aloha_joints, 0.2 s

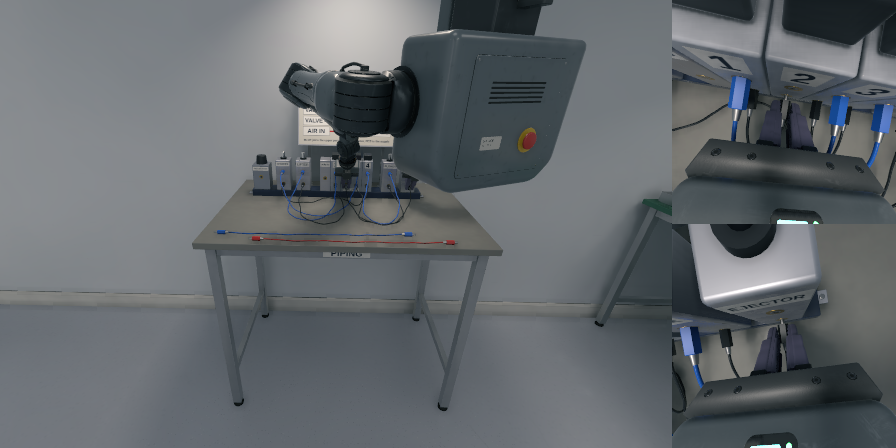R joints 99 38 -125 109 -61 -33 2, 526 -255 71, 46 -20 -87, -40 -92 0, 13. L joints 96 6 -125 76 -38 -9 -41, 634 -9 72, 45 -20 -87, -40 -92 0, 13. Torso joints 617. Base. Camera -524 539 504, 82 -36 -44, -39 -92 2
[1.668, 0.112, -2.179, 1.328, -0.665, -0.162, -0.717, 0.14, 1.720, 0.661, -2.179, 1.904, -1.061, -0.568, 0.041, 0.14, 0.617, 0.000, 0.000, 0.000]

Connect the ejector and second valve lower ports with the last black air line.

[1.663, 0.094, -2.176, 1.283, -0.664, -0.139, -0.730, 0.00, 1.724, 0.665, -2.177, 1.879, -1.049, -0.559, 0.012, 0.00, 0.617, 0.000, 0.000, 0.000]
